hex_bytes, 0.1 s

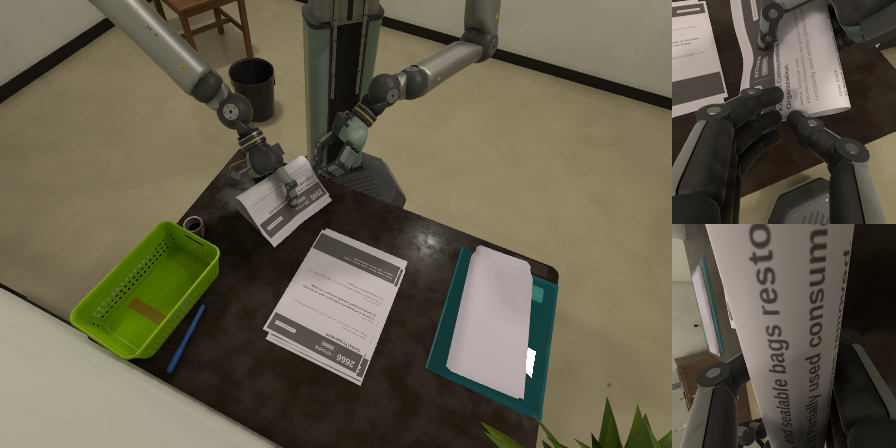R -81 708 504, 50 67 -56, -62 72 30, 0, tips 0 -11 144, 23 1 145, 0 6 146, -23 1 145. L -5 688 596, -61 57 -55, -67 0 75, 3, tips 0 12 145, 23 -10 146, 0 -10 146, -23 -9 147. Camera 784, 4 85 53, 100 -4 0

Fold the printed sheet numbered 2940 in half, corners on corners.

7F280182A88B78A766FFF8008008008008008008008008008008008007FE80383B800800800F92800800800800800800800800800800800800
